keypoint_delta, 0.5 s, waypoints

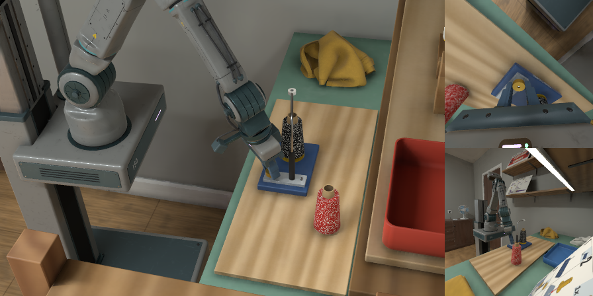R 39 1035 1116, 23 97 11, -45 0 89, 26. Camera 1945, -5 65 76, 100 7 0

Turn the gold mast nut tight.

R503500536449500445539500427
